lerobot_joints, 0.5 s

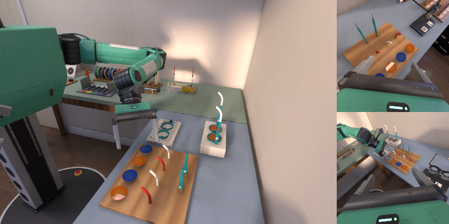R joints 29 49 3 141 -90 82 6, 434 -204 266, 44 73 -53, 84 -55 -5, 110. L joints 80 41 -86 120 -122 59 41, 571 42 104, 46 -46 -76, -70 -71 1, 110. Torso joints 547. Base. Camera 839 -321 456, -37 80 -48, 90 43 2
{"right_j1.pos": 29.4, "right_j2.pos": 49.2, "right_j3.pos": 3.1, "right_j4.pos": 141.1, "right_j5.pos": -89.6, "right_j6.pos": 82.5, "right_j7.pos": 6.0, "right_grip.pos": 100, "left_j1.pos": 80.2, "left_j2.pos": 40.9, "left_j3.pos": -85.7, "left_j4.pos": 120.1, "left_j5.pos": -122.5, "left_j6.pos": 58.9, "left_j7.pos": 40.9, "left_grip.pos": 100, "t1.pos": 547.3, "forward.pos": 0.0, "left.pos": 0.0, "turn_left.pos": 0.0}

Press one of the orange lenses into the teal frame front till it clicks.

{"right_j1.pos": 29.4, "right_j2.pos": 49.2, "right_j3.pos": 3.1, "right_j4.pos": 141.0, "right_j5.pos": -89.6, "right_j6.pos": 82.5, "right_j7.pos": 6.0, "right_grip.pos": 100, "left_j1.pos": 77.9, "left_j2.pos": 40.8, "left_j3.pos": -86.4, "left_j4.pos": 119.7, "left_j5.pos": -125.2, "left_j6.pos": 57.9, "left_j7.pos": 41.1, "left_grip.pos": 64, "t1.pos": 547.3, "forward.pos": 0.1, "left.pos": 0.0, "turn_left.pos": 0.0}
